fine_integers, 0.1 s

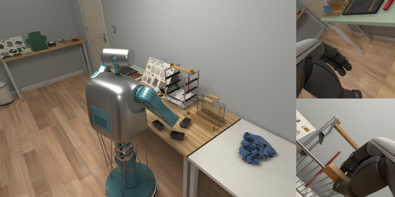R 480 -60 955, 79 -17 -58, 59 -3 81, 9, tips 16 33 124, 21 57 125, 3 56 124. L 461 578 967, 0 0 -100, -63 -78 0, 40, tips 16 -19 125, 23 -74 125, 6 -74 125. Base. Camera -779 -968 1871, 65 55 -52, 61 -79 -8
48048,-6028,95546,17067,15202,6930,859,1553,3266,12445,2114,5664,12466,348,5585,12413,46136,57848,96690,29593,-10521,84,3979,1555,-1925,12450,2339,-7396,12496,628,-7411,12508,0,0,0

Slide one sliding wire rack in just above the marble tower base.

46340,-5701,92605,16760,14914,7189,0,1453,5166,11745,2014,4664,12066,417,4873,12044,46135,57852,96691,29595,-10522,84,3983,1602,-1903,12484,2342,-7386,12497,632,-7431,12513,-1,8,-2
